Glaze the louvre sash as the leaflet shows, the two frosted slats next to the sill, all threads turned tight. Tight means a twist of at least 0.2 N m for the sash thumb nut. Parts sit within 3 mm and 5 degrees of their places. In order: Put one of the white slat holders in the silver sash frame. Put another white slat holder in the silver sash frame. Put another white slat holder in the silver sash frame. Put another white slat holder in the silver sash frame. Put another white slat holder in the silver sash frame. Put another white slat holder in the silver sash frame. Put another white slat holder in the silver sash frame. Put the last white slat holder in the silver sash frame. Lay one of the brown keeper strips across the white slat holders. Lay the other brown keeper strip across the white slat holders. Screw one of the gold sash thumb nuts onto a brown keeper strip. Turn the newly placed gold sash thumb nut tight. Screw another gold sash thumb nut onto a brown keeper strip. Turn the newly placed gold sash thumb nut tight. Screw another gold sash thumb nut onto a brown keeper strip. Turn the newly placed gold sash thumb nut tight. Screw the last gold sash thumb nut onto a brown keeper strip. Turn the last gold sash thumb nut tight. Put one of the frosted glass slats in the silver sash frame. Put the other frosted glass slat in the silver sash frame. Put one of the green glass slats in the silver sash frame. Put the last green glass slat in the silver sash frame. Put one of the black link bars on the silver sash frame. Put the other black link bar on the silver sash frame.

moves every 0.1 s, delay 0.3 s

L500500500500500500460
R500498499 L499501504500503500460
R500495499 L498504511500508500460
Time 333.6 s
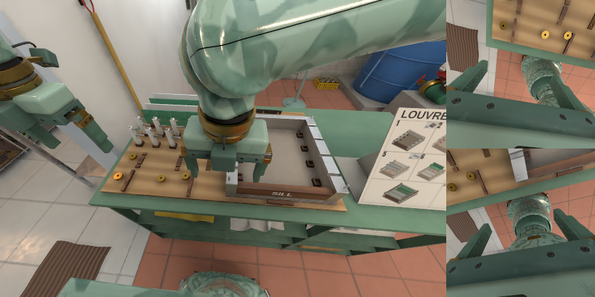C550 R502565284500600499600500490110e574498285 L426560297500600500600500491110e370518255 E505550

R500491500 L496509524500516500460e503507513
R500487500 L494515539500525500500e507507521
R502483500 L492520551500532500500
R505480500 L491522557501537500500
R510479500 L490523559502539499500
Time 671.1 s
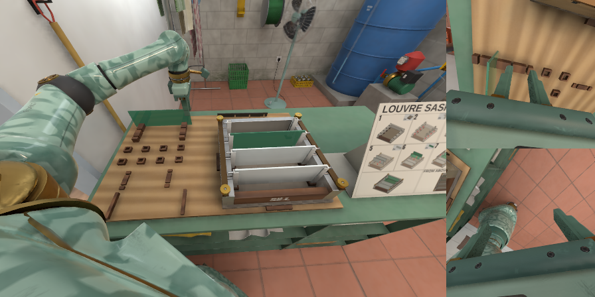C549 R614548239500600500585500447110e623514171 L461589374500600500506500400028e411544324 E532549

L459502515
L473502510
L487501505
hold
hold
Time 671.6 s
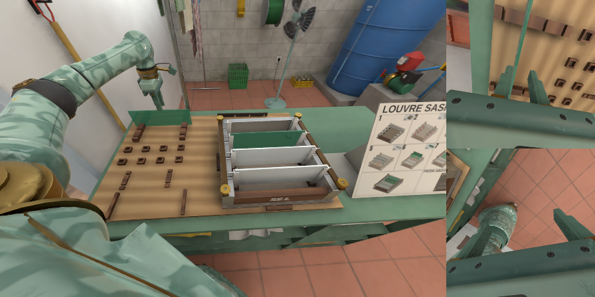C549 R614547239500600500585500447110e623514171 L431591386499600499506499400028e404544320 E532549

hold
hold
hold
L501499500
hold
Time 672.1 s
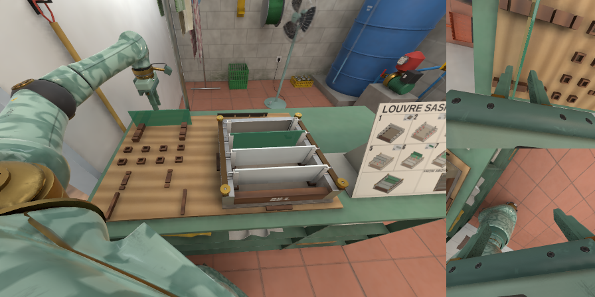C549 R614548239500600500585500447110e623514171 L429591386499600500506500400028e404544320 E532549

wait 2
L500507500
L500515500
L500521500
L500523499
L500520499
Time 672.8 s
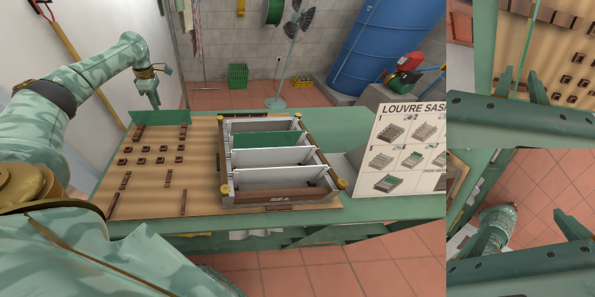C549 R614548239500600500585500447110e623514171 L429593387499600500506500400028e404544320 E532549

L499515500
L499508500
hold
L500500499
hold
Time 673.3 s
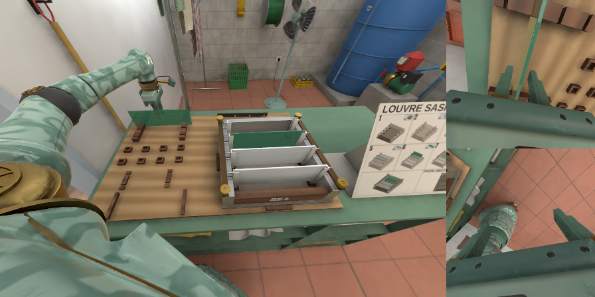C549 R614548239500600500585500447110e623514171 L429603387499600500506500400028e404548319 E532549

L500499500500500500472
hold
hold
hold
hold
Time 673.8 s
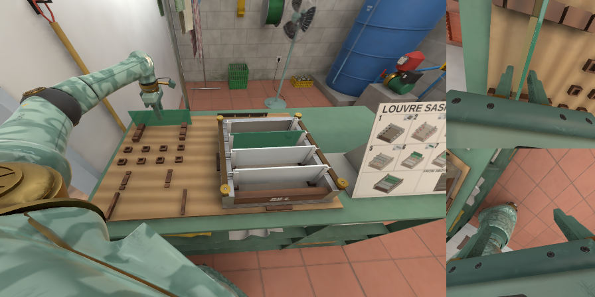C549 R614548239500600500585500447110e623514171 L429604387499600500506500400004e404548319 E532549

L500494499
L500487499
L499476500
L500467500
L500460499
L500458499
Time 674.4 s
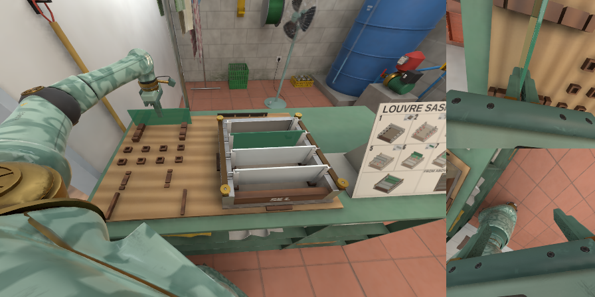C549 R614547239500600499585500447110e623514171 L429601386499600500506500400005e404546319 E532549

L500467499
L500479500
L500490500
hold
hold
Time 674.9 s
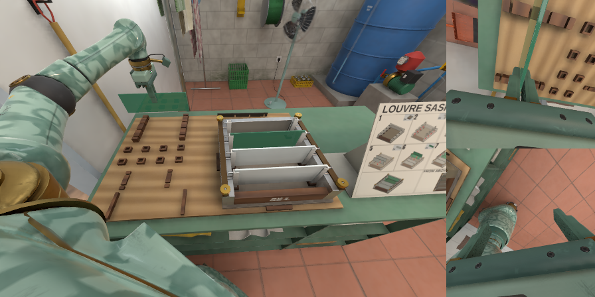C549 R614548239500600500585500447110e623514171 L429582387499600500506500400005e405541321 E532549

B500500499
B502497489
B505493472
B507490458
B508489455
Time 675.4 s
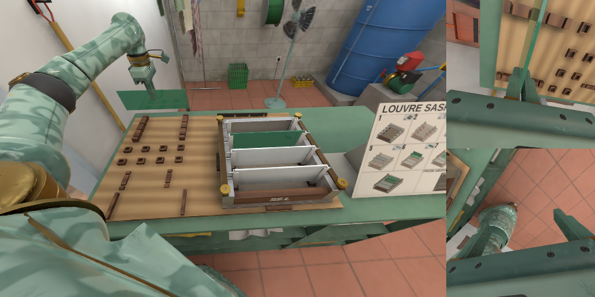C549 R614547239500600499585500447110e623514171 L429581387499600500506500400005e405541320 E532549

B507490463
B504494479
B502497486
B505495476
B508492462
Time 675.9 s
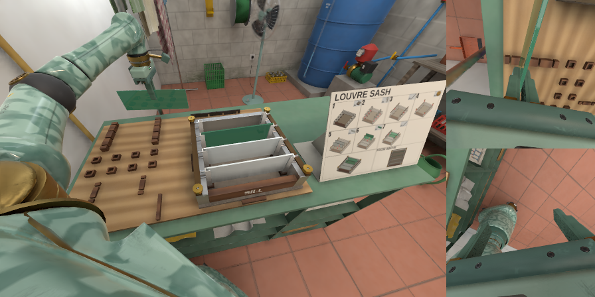C549 R614548239499600500585500447110e622514171 L429581387498600500506500400005e404541321 E531549

B510490455
B509491459
B505494474
B503497486
B505497481
